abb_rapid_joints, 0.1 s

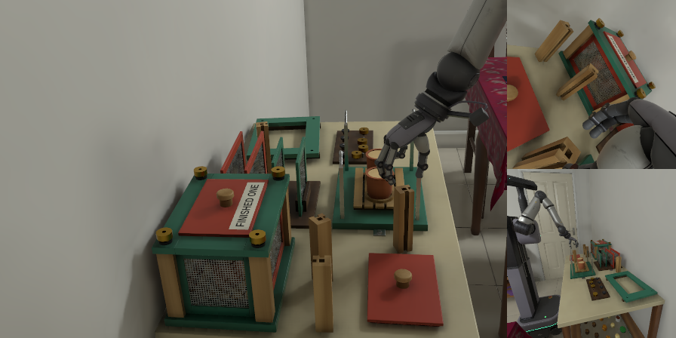R joints 153 -16 6 132 -38 23 36, 435 -60 161, 0 0 -100, 94 35 0, 42, tips 13 12 104, 20 67 106, 5 67 105, -8 34 56. Torso joints 780. Base. Camera 493 913 661, 20 -88 -44, -98 -18 -9
MoveAbsJ [153.2,-16.1,5.5,132.1,-37.7,23.4,36.1], vmax, fine, tool0;
g_MoveTo 42.0;
Set_thumb [12.8,12.3,104.5];
Set_index [20.0,67.0,105.5];
Set_middle [5.3,66.9,105.4];
Set_ring [-8.3,33.8,55.7];
Set_torso [779.7];
Set_base [0.0,0.0,0.0];

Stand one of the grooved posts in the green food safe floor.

MoveAbsJ [151.8,-16.8,5.1,132.0,-36.1,24.8,34.8], vmax, fine, tool0;
g_MoveTo 42.4;
Set_thumb [12.9,11.9,104.5];
Set_index [20.0,66.9,105.5];
Set_middle [5.3,67.0,105.3];
Set_ring [-8.3,33.8,55.8];
